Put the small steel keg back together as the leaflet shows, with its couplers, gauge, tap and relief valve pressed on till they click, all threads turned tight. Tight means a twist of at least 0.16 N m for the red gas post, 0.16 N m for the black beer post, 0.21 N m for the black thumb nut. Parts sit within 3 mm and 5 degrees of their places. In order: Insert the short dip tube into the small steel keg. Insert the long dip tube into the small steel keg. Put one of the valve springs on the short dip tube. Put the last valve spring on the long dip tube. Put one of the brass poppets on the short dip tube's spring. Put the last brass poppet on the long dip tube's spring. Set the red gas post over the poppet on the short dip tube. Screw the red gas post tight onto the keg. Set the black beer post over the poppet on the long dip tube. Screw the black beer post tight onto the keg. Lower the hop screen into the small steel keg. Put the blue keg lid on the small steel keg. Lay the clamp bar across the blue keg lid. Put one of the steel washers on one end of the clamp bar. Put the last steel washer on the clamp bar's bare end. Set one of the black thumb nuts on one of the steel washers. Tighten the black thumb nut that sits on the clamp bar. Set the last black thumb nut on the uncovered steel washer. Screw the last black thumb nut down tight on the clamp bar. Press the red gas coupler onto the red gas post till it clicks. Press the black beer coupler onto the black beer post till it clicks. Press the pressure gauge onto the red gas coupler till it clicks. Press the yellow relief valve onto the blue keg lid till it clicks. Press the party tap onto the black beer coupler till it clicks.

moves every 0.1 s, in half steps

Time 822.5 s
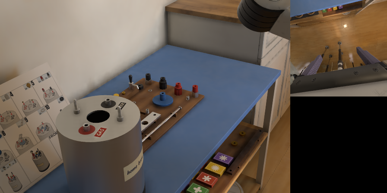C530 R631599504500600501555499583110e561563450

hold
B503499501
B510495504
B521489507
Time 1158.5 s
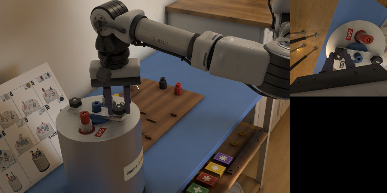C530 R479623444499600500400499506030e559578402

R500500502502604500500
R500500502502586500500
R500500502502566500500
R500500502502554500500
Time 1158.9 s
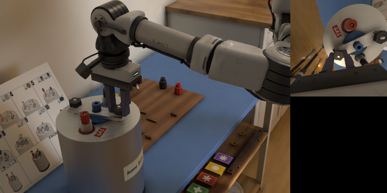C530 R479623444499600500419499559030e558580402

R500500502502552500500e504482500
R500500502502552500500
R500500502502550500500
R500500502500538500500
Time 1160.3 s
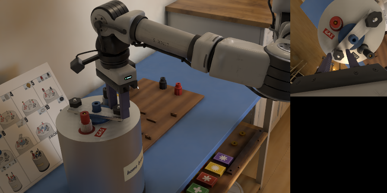C530 R479623444499600500445499584047e559579402

R500496500
R500480500
R501462506
R509448527e497456510
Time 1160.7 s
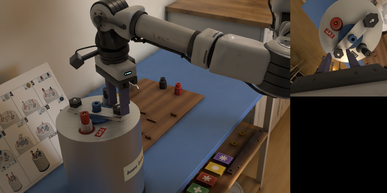C530 R479619445499600500445499584047e559577402

R518446554e498434516
R525464581500502500500e490444519
R531486598e478474518
R532498604e470486519
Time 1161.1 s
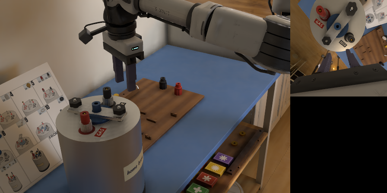C530 R484612460499600500446499584047e557567406

R532502606500502498500
R532504606
R534508607500502500500
R532516604500504500500e448502532
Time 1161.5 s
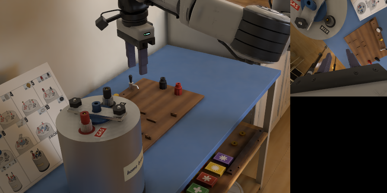C530 R491613482499600500447500585047e548564411

R532522602e442512536
R531532600502504500500e441510542
R529538598
R529544596502504500500
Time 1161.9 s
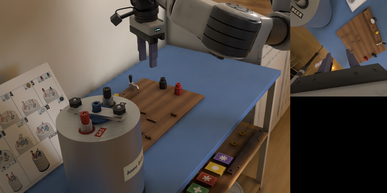C530 R498619503499600500449499586047e536565420

R529550594500504498500
R530554592
R528556592500504500500
R528556592
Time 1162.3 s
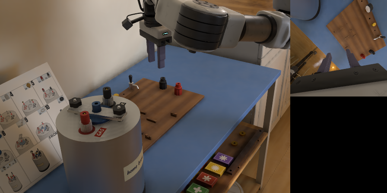C530 R504630522500600500451500587047e523567433

R528556592502504500500
R528556590502504500500
R528556590502504500500
R528554592502504500500
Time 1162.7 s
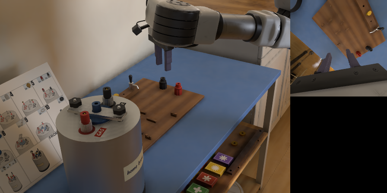C530 R510642541500600500453500588047e513571451

R528554592500504500500
R528556590500504500500
R528556590
R530556592502504500500
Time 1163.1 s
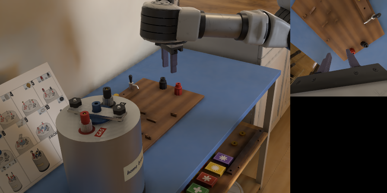C530 R517653560500600500456500590047e506578471

R528556590
R527556584502504500500
R522556573
R514554552500502500500
